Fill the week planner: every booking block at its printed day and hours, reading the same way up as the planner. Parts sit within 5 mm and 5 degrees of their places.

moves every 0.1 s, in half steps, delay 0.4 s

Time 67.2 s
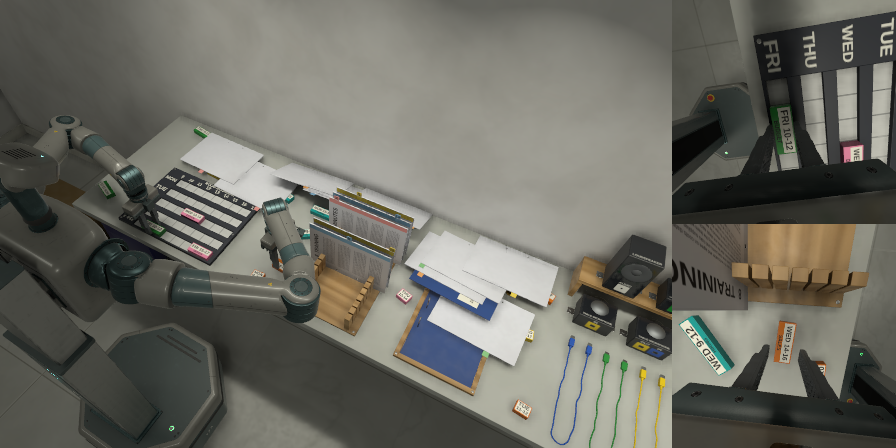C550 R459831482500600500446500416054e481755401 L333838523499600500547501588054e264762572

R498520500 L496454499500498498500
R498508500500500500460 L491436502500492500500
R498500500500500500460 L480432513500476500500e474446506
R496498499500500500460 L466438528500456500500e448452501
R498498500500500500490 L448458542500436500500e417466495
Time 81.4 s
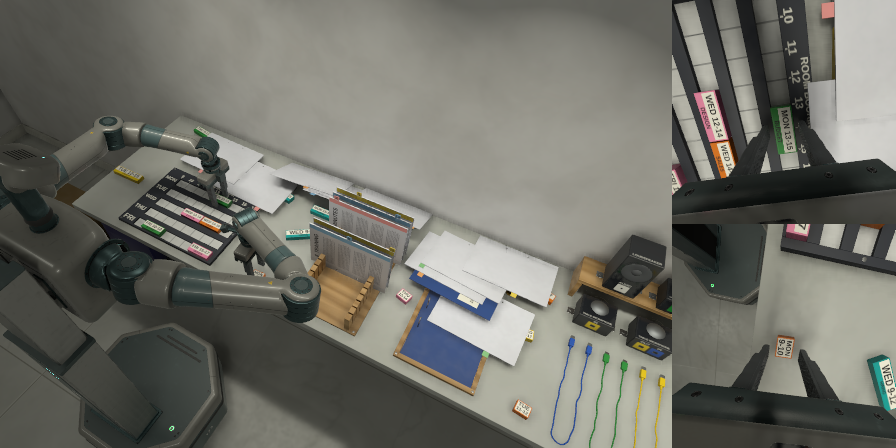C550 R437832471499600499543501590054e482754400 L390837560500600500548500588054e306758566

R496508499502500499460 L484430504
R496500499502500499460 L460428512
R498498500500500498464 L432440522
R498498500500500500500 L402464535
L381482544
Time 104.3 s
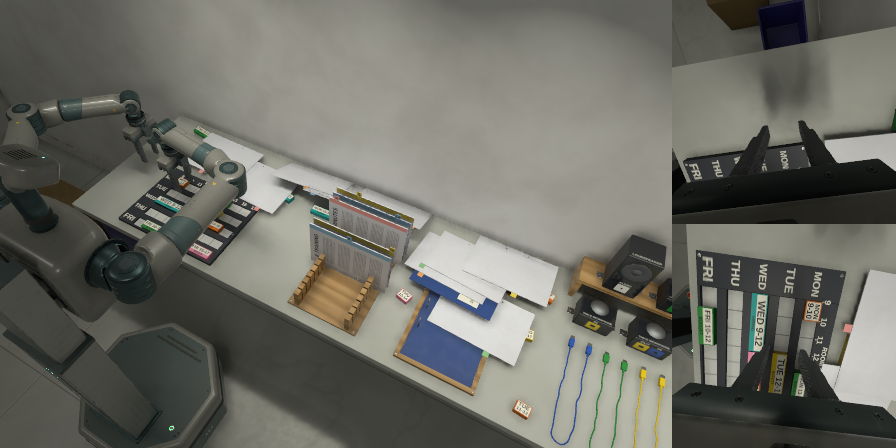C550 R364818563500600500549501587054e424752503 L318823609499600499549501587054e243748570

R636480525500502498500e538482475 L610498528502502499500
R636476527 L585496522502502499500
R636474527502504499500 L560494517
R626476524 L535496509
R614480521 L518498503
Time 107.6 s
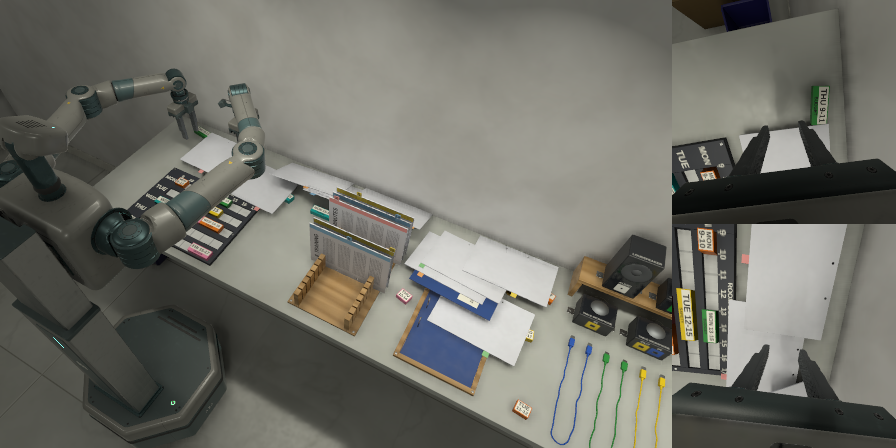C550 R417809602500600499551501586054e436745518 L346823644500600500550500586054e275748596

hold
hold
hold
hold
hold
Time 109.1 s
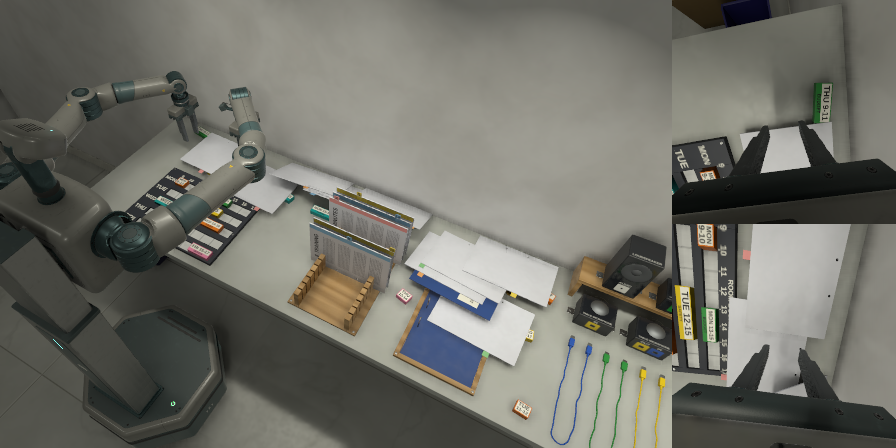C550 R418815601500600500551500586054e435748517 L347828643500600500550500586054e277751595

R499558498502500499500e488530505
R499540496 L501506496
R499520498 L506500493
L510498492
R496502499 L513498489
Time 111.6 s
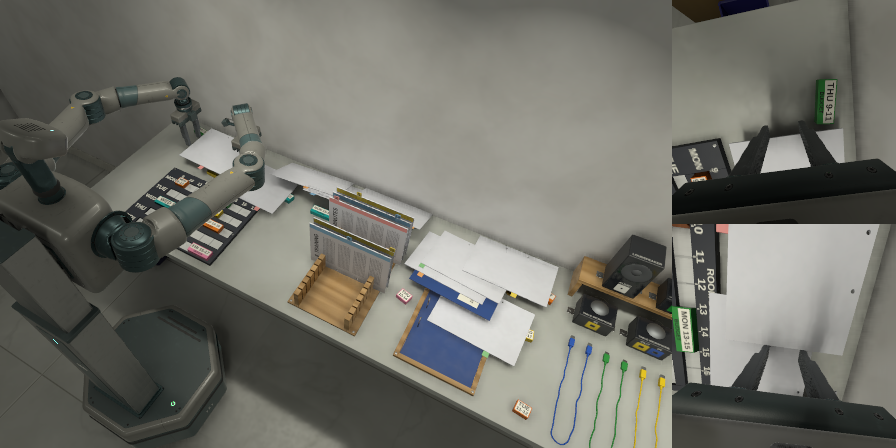C550 R418830601501600499551500586054e434757518 L348831642499600501551500586054e278753595

R449494497 L483494479
R432492493 L463496474
R410492487 L443496467496500493500
R393492483503498505500e485500511 L425496462
R379492479e480502513 L410496458
R370492477 L402498456495500495500
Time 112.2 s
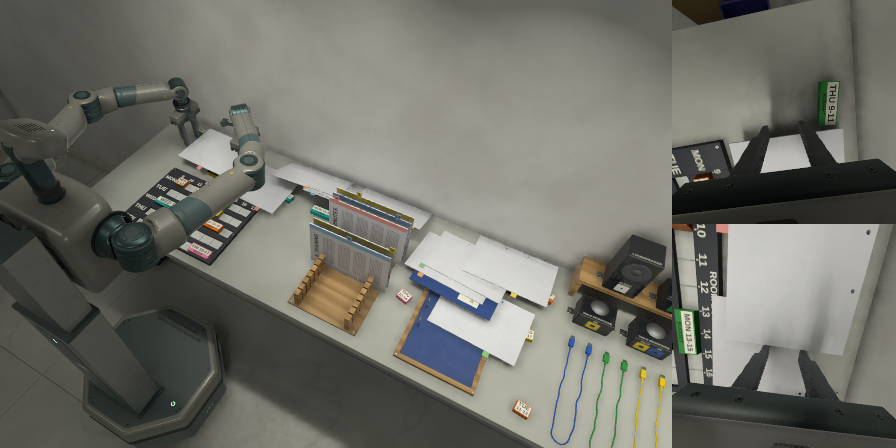C550 R416830601502600499551500586054e434757518 L346831641499600501551500586054e275753595

R366492474501498504500 L396498455495500495500
R366492474 L397498453
R366492474 L397496453495500495500
R366492474503498505500 L397496453494500492500
R366492474503498505500 L397496453
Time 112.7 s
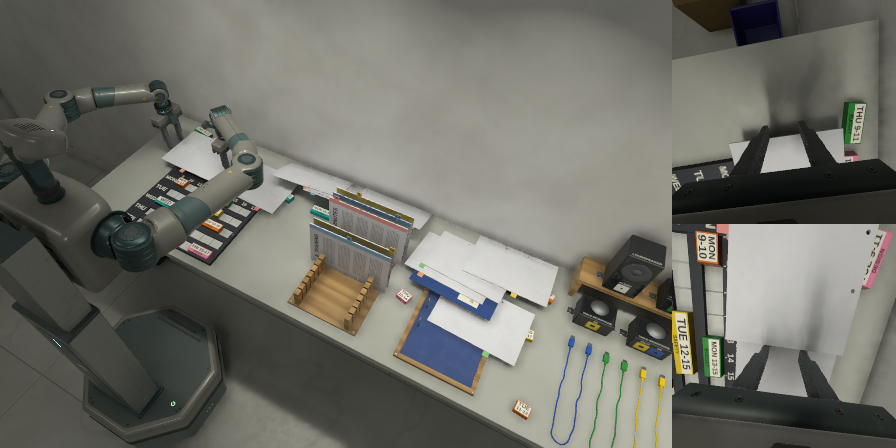C550 R395829595502600499550500586054e431757520 L325831635500600501550499587054e247752594

R364492473503498503500e442504533 L396498455
R366492474e438502534 L397498453495500495500
R366492474e433500534 L397498453
R366492474503498505500e430506532 L397498453493498494500
R366492474503498505500 L397498453
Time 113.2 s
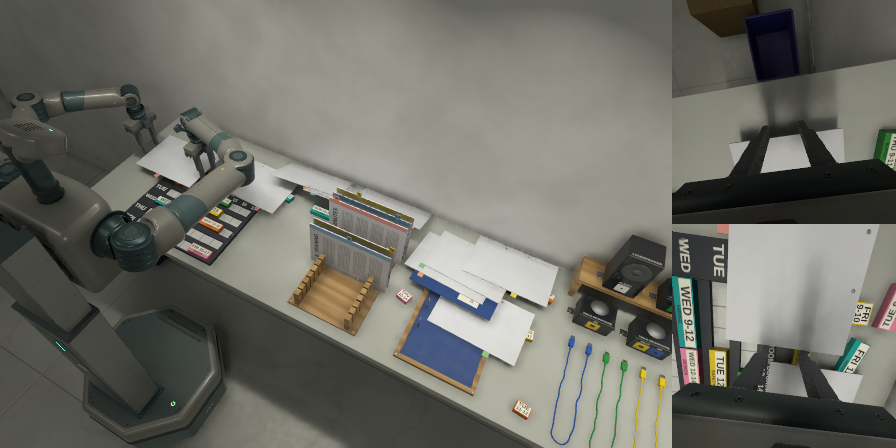C550 R370829589503600498549500587054e421758526 L300832628502600500549499587054e222752586

R366492474503498505500 L396498455
R368496474 L400500456493500494500
R382510478 L413512459
R399526482505498505500 L431528464
R428538490 L460542471
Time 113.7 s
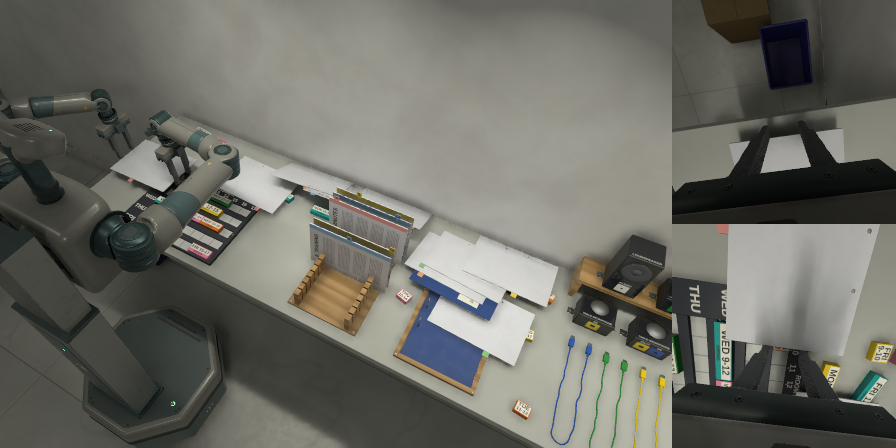C550 R345828582505600497548500588054e407758532 L275832620503600500548499588054e200751573

R455542497 L487546478
R473536501505500505500 L506538485
R483526504 L514524487
R485512502 L513512489
R489502501 L511504490
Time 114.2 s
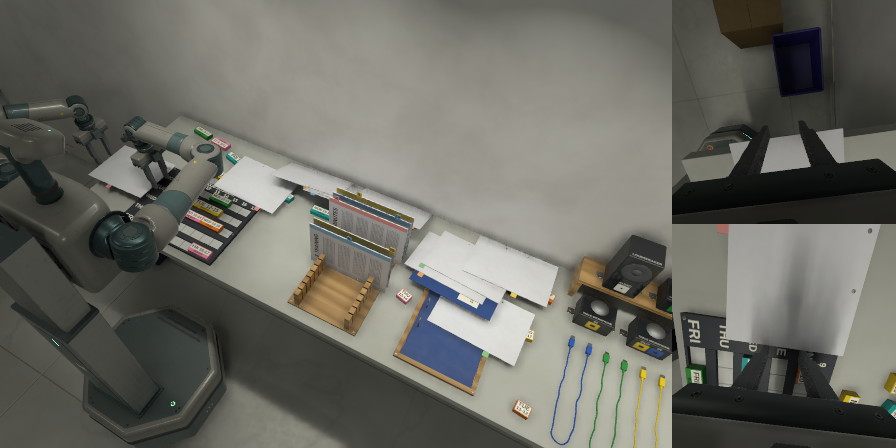C550 R327833577506600496547501588054e395763535 L256838615504600499547499588054e189751564

R495496497 L505498495
R501496496 L500498498
R505496495 L498496500
R508494494 L496496501499500498500
R508486494 L494488500
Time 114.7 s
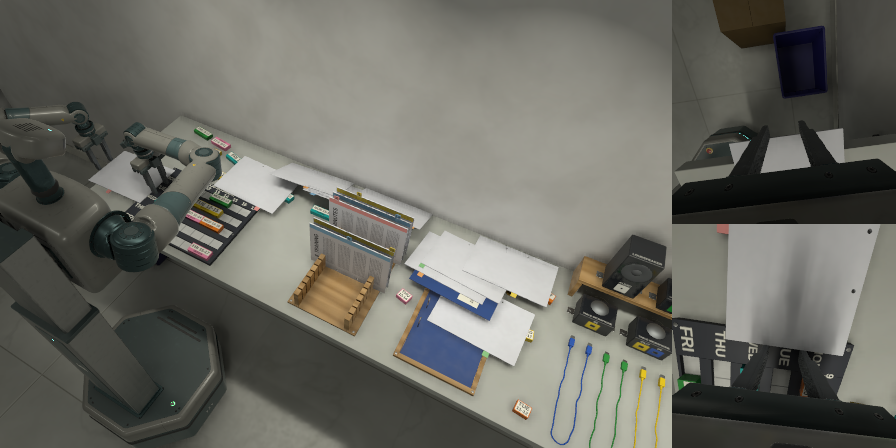C550 R326838577505600496547501588054e395765534 L255843615504600499547499588054e189752564

R505474495e503484503 L496476499
R505450497e505466505 L499452498
R512430495 L503432497e496478499
R538422489 L514414495
R569428483 L531408491
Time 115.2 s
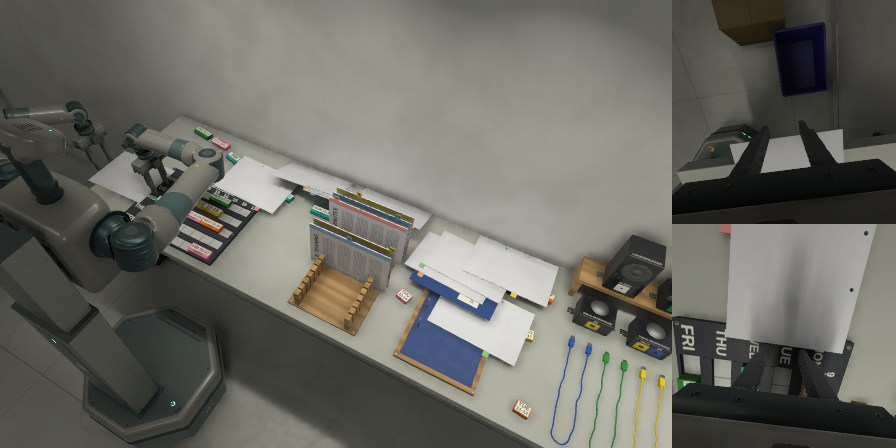C550 R327837576503600498548500588054e398765534 L255842615506600497548500588054e188752563

R601448476 L564426485500500502500
R623464472500502502500 L594450481
R634476470 L615476478501500502500
R638480469 L624490474
R636482469e608488435 L629496473501502502500
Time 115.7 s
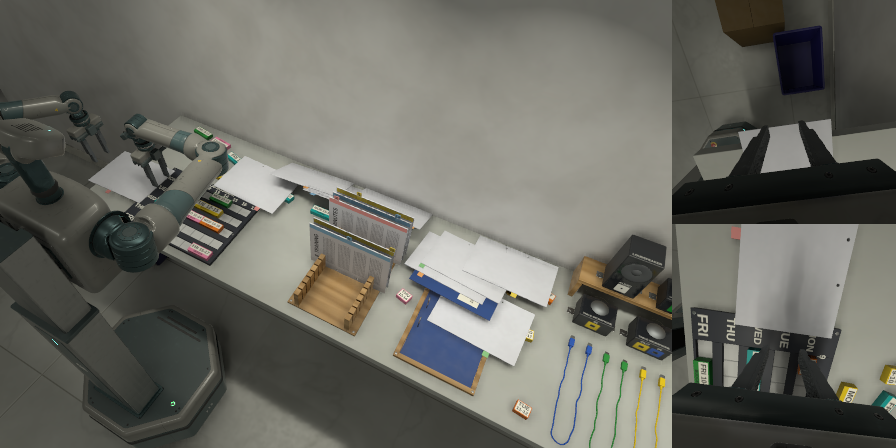C550 R334823575503600499547500588054e408756532 L257827614506600497548500588054e189747564

R637482467500500500500e602486431 L631496472
R637482467e597482428 L632498470
R637482467500502500500 L631498472
R636480469 L631498472502502500500e612502556
R636480469500502500500 L631498474
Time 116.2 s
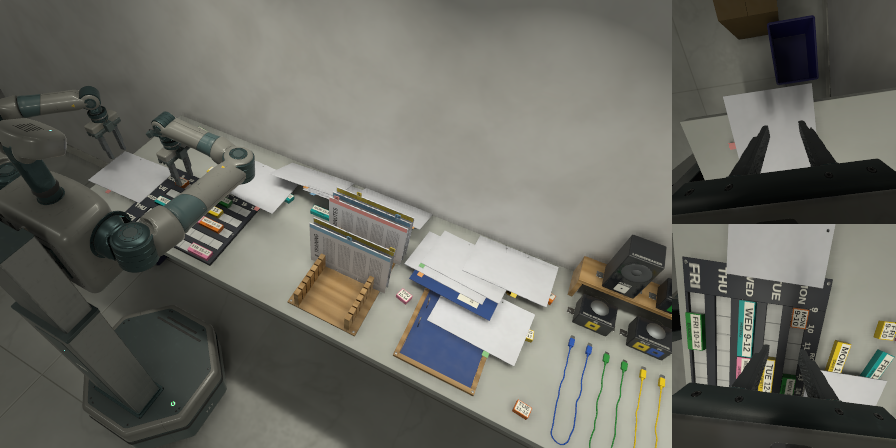C550 R362818569502600499548500588054e433754519 L282823611504600498548500588054e205748577

R637480467 L633496472
R637480467 L631496472502500500500
R637480467500502500500 L631496472
R636482469 L631498472502502500500
R636482469 L633498474e637504521
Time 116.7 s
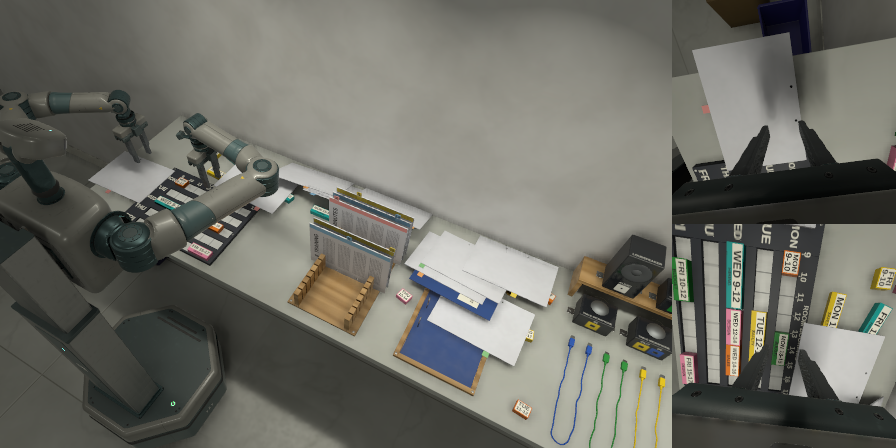C550 R392815563502600499549500587054e452751502 L311823605503600498549500587054e228749589

R636482469 L631498472502502500500e635500514
R636482469502500500500 L631498472e639498507
R636486469502502500500 L631498472502500500500
R628494469e530492433 L631498474
R615508472 L628498475502502500500
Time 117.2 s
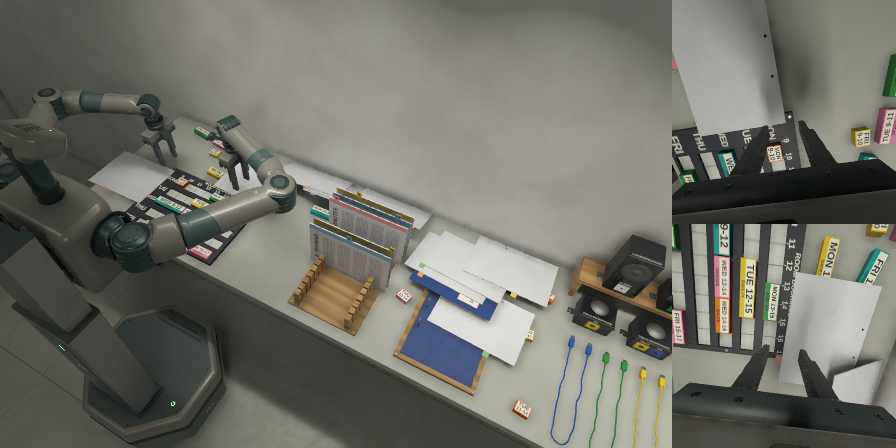C550 R421811557501600499550500587054e465749483 L339823600502600499550500587054e256750595

R586540479 L620500475502502500500
R557570488 L611502477
R527588492500500500500 L586512481
R509584496 L559522488502500500500
R500564500 L531526493
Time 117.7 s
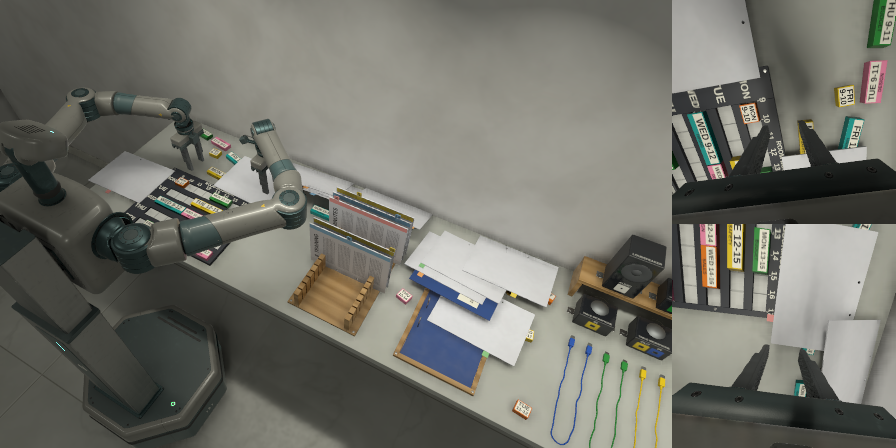C550 R447810552500600500550500586054e471748471 L365823596501600499550500587054e279751595

R496542501 L511526497
R496522499 L500518498
hold
hold
hold
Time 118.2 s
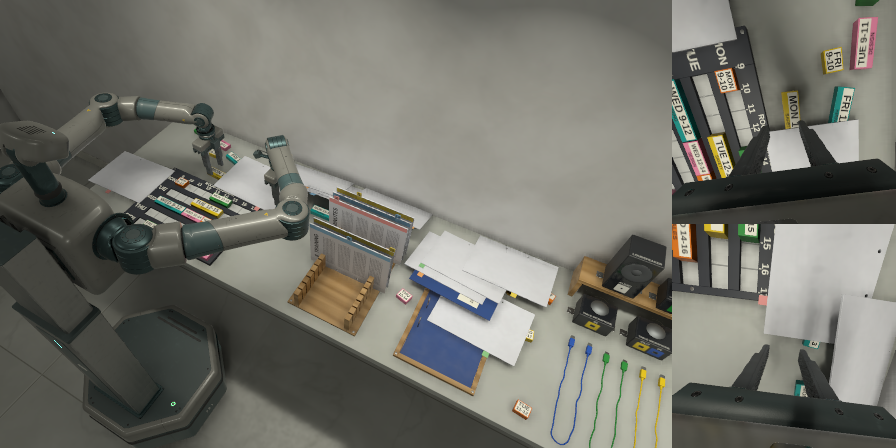C550 R454826551500600500550500586054e472755467 L382826593499600500550500586054e297753591

hold
hold
L496498501
R496496501 L493498502
hold
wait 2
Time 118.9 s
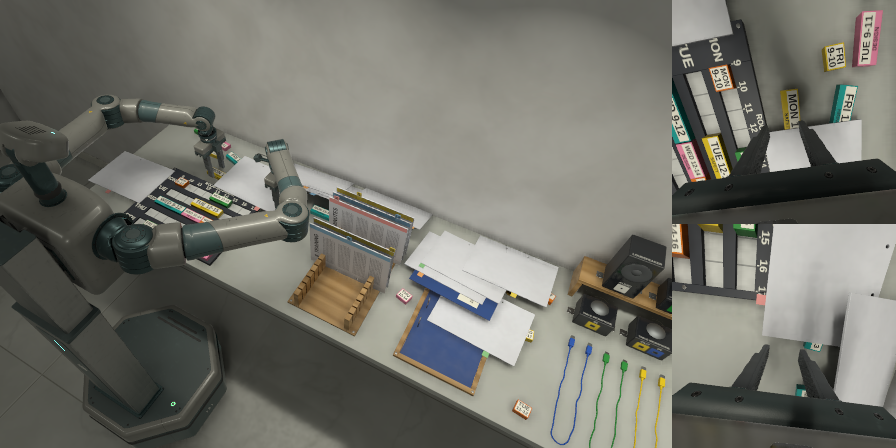C550 R454829551500600500550500586054e471757467 L383829592500600500550500586054e298754590

hold
R498504501 L498506500
R498514501 L498514500
R498530501 L499530498
R498540501 L499540498
R496540499 L499538498
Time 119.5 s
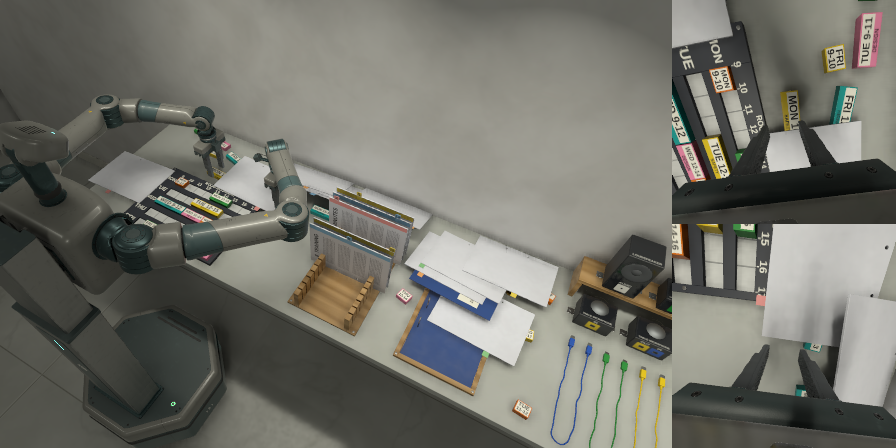C550 R454829551500600500550500586054e471757468 L382829593500600500550500586054e297754591

R496530501502500500500 L498530500
R494516500 L500516498
R491506502 L503506495
R488500505 L506500493
R486498507 L508500492499500498500
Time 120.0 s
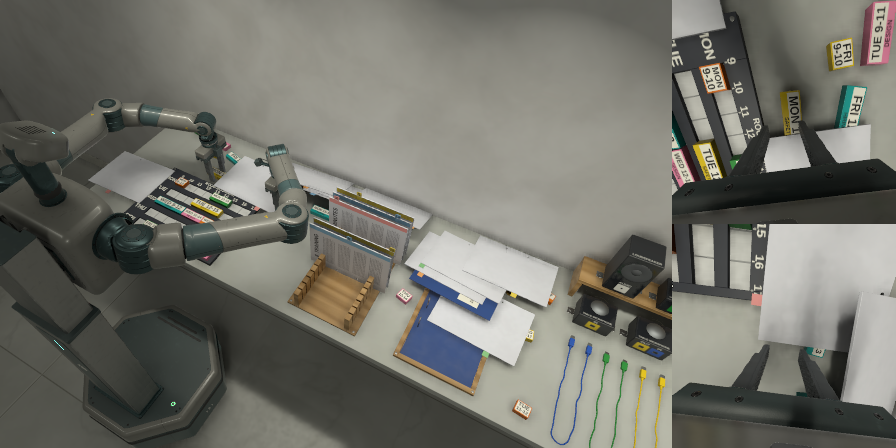C550 R454836552500600500550500586054e471761468 L383836593500600500550500586054e298758590

R486498507 L510500492
R483498508501500502500 L513500491497500495500
L513500489
hold
R482496508 L511498488
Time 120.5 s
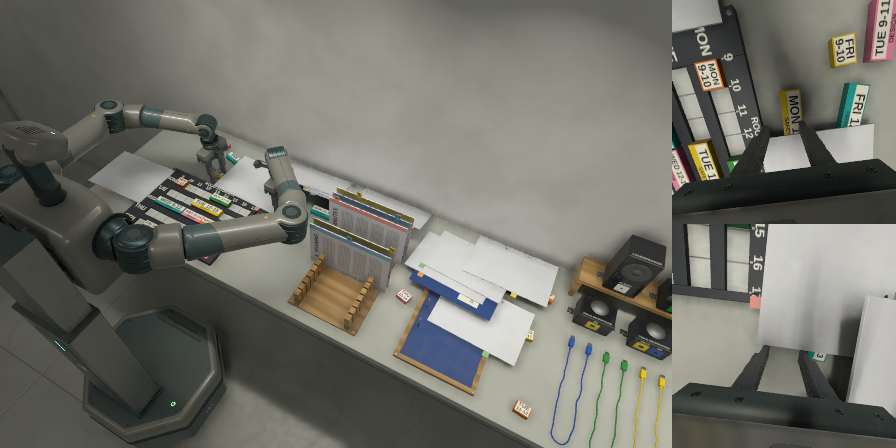C550 R453838552500600500551500586054e470762469 L383837592500600500550500586054e299759590

R482492508 L511494488
R482488508 L511490488
R482482508 L511484488
R479476503 L508478484
R474476495 L504476476
R467480483 L497480462
R460484469 L491482448
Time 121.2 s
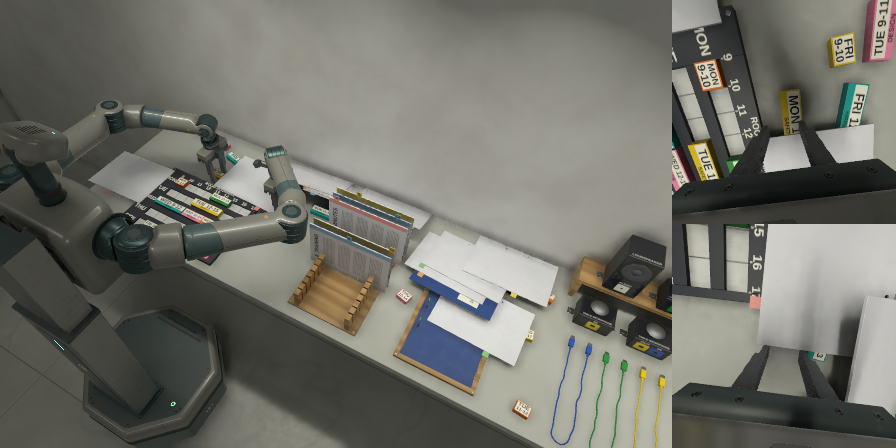C550 R453837552501600500551500586054e470761469 L384837593499600500550500586054e299759590

R454488455 L483484436
R448488445e513496458 L478486426
R443488440 L475486421
R443486440 L473486419
R443488440 L473486421
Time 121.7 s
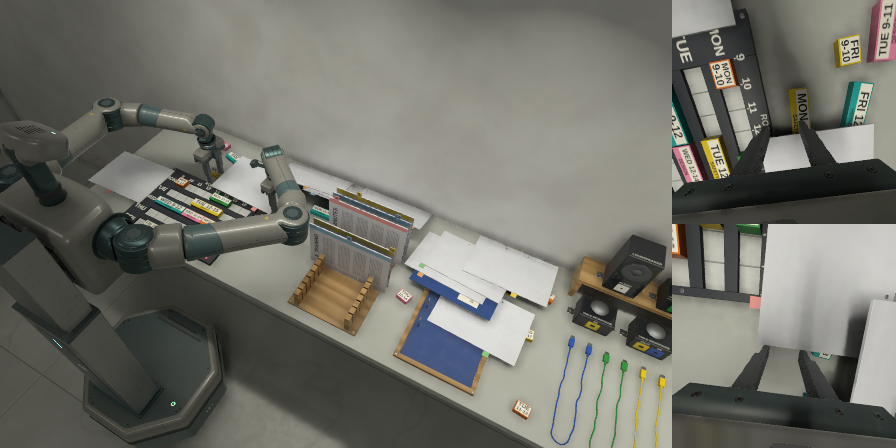C550 R450834546501600500551500586054e472760464 L380834587499600501550500586054e296757591

R446486445 L476484426
R455476459 L484476440
R465466476 L494466457
R473466493 L503464472
R477472500 L509470482
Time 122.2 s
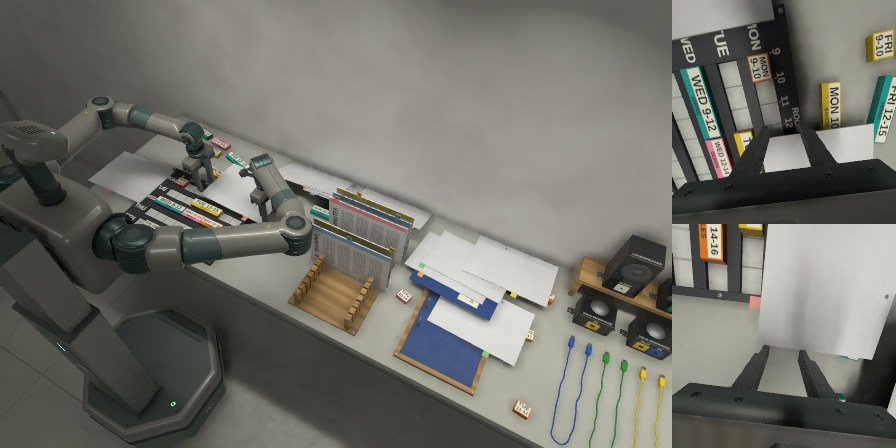C550 R442832532502600500551499586054e475759454 L373832572499600501550500586054e291756592

R480482505 L512480486
R482488508
hold
hold
hold
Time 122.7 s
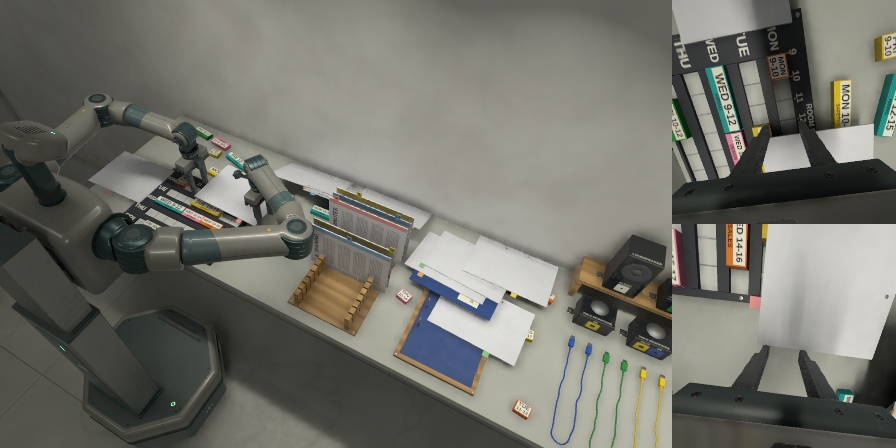C550 R440827528501600499551500586054e476757452 L371827568499600501550500586054e290754593

R475494510505500505500 L504494491
R465494514 L498494493
R450494518 L480494499
R434494524 L464494503
R413494531e487502557 L444496510
R397494538 L426496516496500493500
R382492542503498503500 L412498521
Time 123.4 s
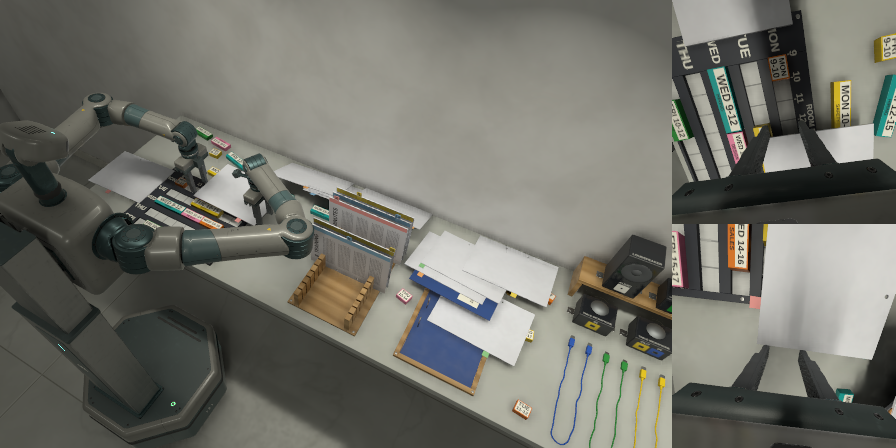C550 R438827528501600499551500586054e475757453 L369827569499600501550500586054e288754593

R373492544 L404496521494500490500
R371492545 L399496522e373502503
R369494545 L397496523e373498496
R369494545505498505500 L397498523496500493500e372498490
R369494545 L397498523e372500484
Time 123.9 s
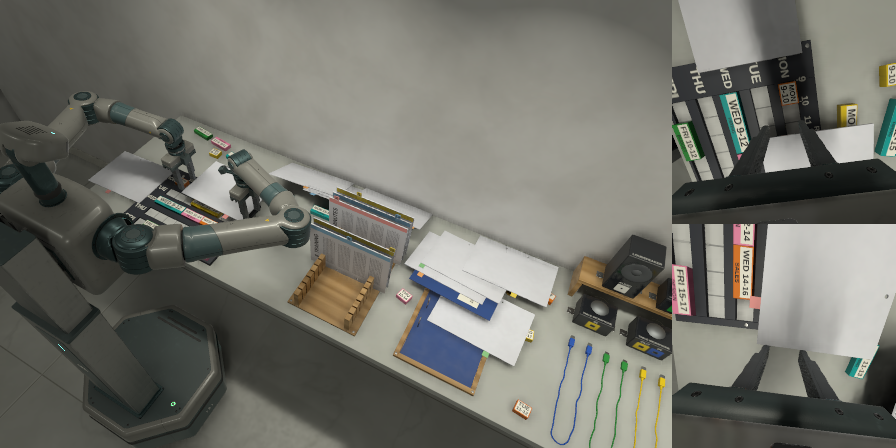C550 R425826533502600499550500586054e472757464 L355827573499600501550500587054e274754595

R369494545503498503500 L397498523496500493500e376500476
R369492545 L397498523e377498471
R369492545 L397498523494500492500
R369492543 L399498522
R369494543505498505500 L399496522
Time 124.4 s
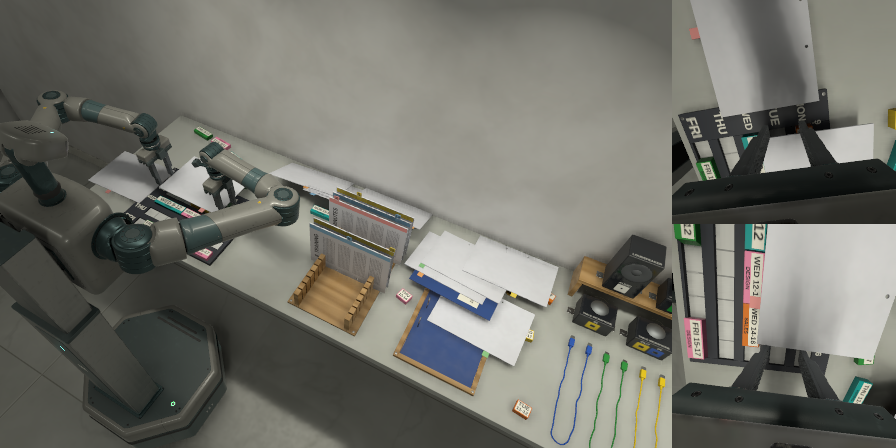C550 R401826540503600498550500587054e463759486 L331827580501600500550499587054e246753594

R369494543 L399496522495500495500
R371494545 L399496524
R371492543505498503500 L401498524496500493500
R371492543 L401498522
R369492543 L399498522496500493500e413486436
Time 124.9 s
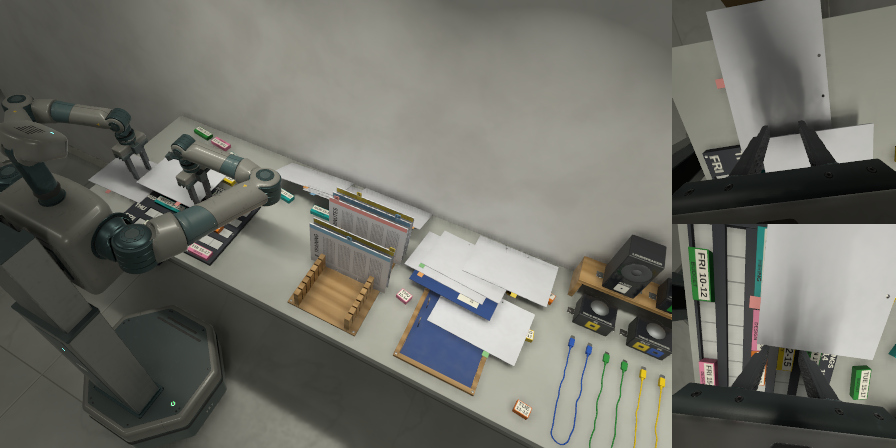C550 R376825548504600497549500587054e446760507 L306828587503600499549499587054e220752586

R369492543e395498562 L399498522
R371492543e392494557 L401496522493498494500
R371492543505498505500 L401496522
R371494543 L401498522
R372496541505498503500 L403502523496500493500
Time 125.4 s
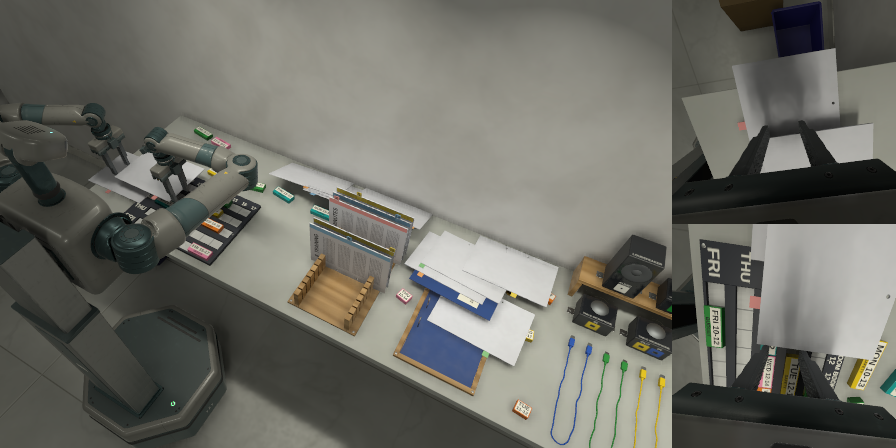C550 R352825556506600496549501587054e425761523 L282828594504600499548499587054e198751572

R378502539 L408508520
R398524534 L430526515
R423544526 L455544507
R450554516 L484552500
R469552509 L502550492
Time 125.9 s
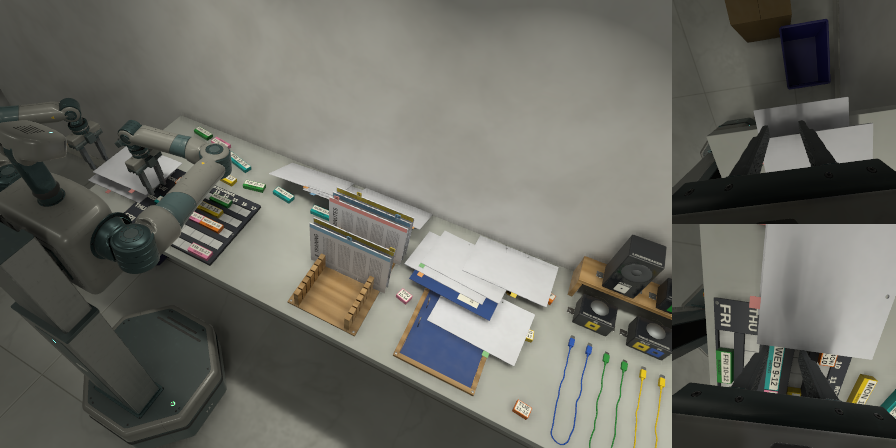C550 R328824563507600495548501588054e402759534 L257829601505600498548500588054e183749558

R480540505 L513538489
R483524504 L516526487
R487512503 L515512489
R489502501 L510504492
R496498499 L505498495
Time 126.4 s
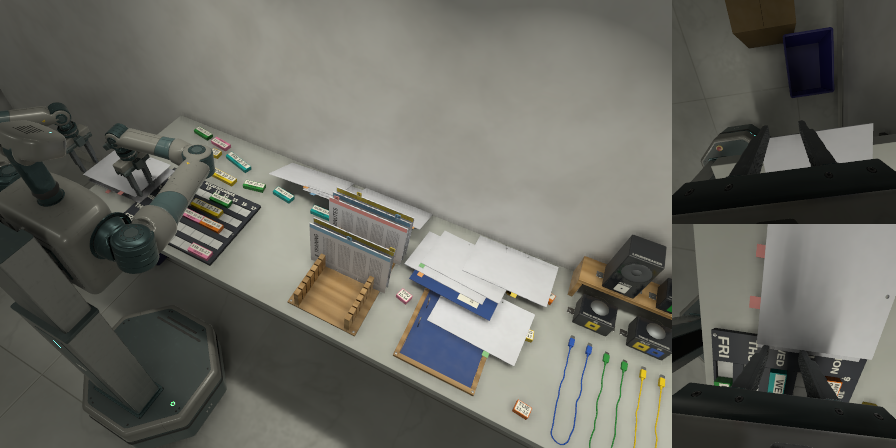C550 R315834567507600495547501588054e388766536 L245839605505600498547499588054e179750553

R501496496 L500498498
R505496495 L498496500
R508494494 L496496501
R508488494 L494490500
R503476497 L496480499
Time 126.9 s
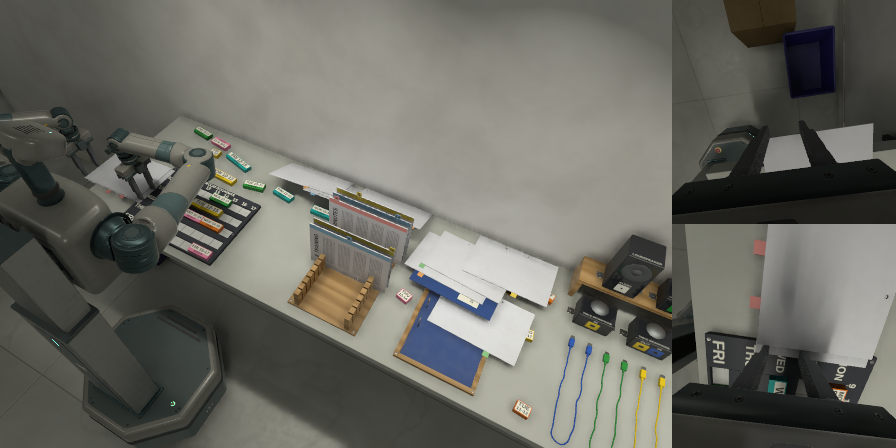C550 R315837567506600497547500588054e390767535 L245842605506600497547499588054e179750553

R502456499 L499462498
R500436498 L500444498
R499422498503500505500 L500424498501500502500
R499420498504500509500e520458501 L500410498504500507500
R499432498504500509500 L498410500505500512500
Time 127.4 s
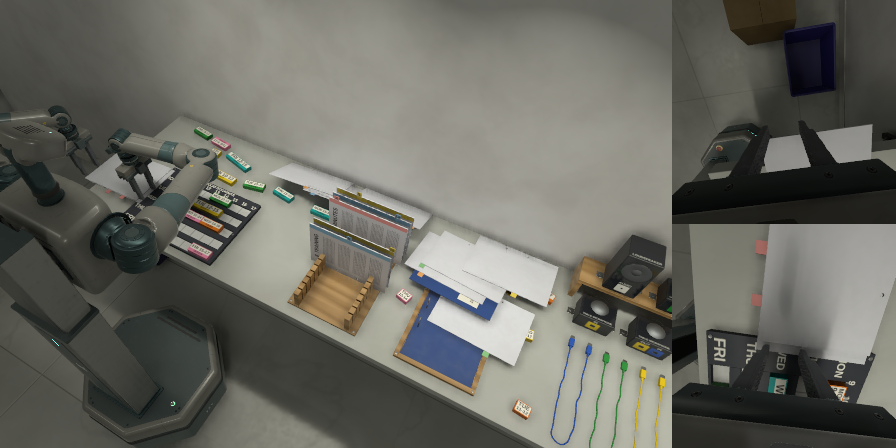C550 R316834567505600498547499588054e392765535 L244840605507600496548500588054e178750552

R500452498 L498420500507500512500
R499474498 L498442500504500509500
L499462498
L499478498
hold
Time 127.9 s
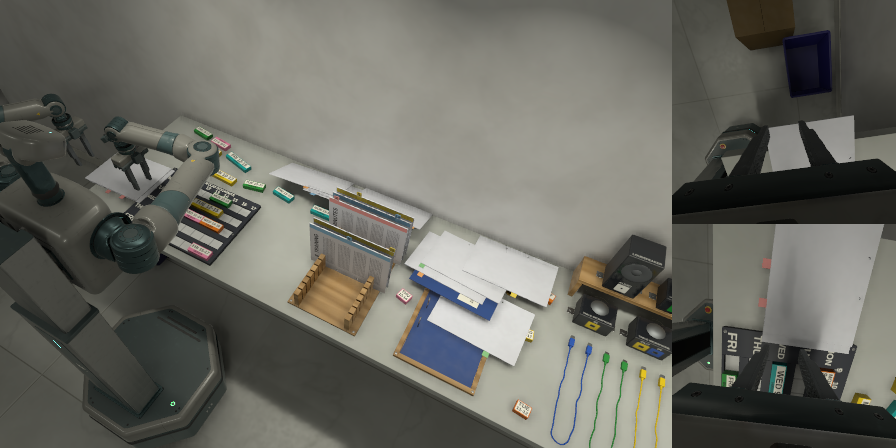C550 R316820567500600500547500588054e395757536 L243824605503600499548500588054e178747551

hold
hold
hold
hold
R503498497
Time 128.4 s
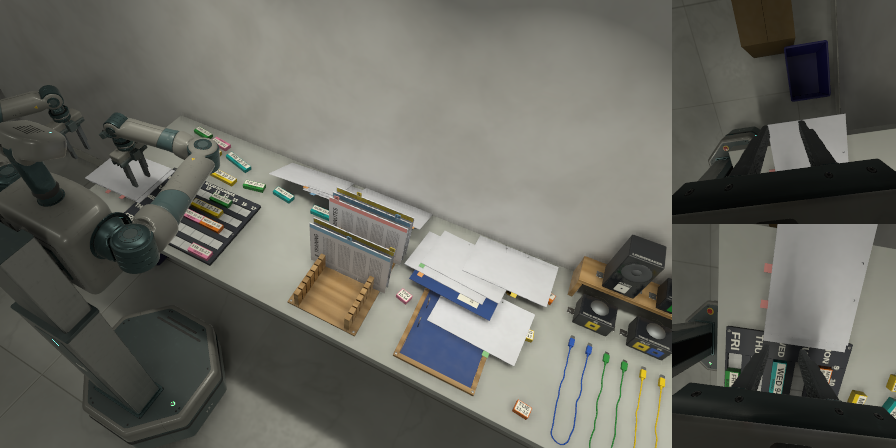C550 R316818567500600500547500588054e395757536 L243818606500600500548500588054e178747551

L503498497
R505498495 L505498495
hold
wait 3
B502503500
B508513500
